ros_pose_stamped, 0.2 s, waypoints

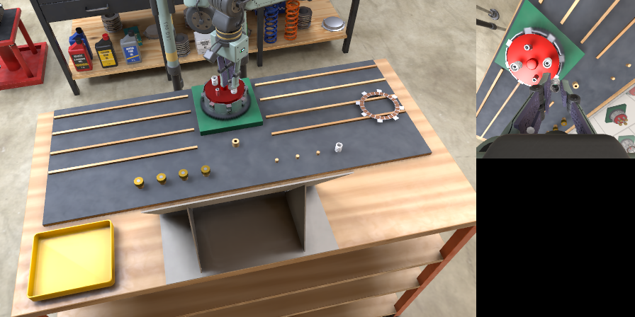R 590 17 172, 0 -1 -100, 78 63 -1, 16. Base. Camera 1438 -110 926, -60 10 -79, 20 98 -3
pose: {position: {x: 0.5900, y: 0.0173, z: 0.1716}, orientation: {x: 0.433, y: 0.902, z: -0.004, w: 0.000}}
gripper: {position: 0.0162}
base: {forward: 0.0000, left: 0.0000, turn_left: 0.000}

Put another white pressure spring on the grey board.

pose: {position: {x: 0.6684, y: 0.1036, z: 0.1516}, orientation: {x: 0.550, y: 0.835, z: 0.001, w: 0.001}}
gripper: {position: 0.0116}
base: {forward: 0.0003, left: 0.0000, turn_left: 0.000}
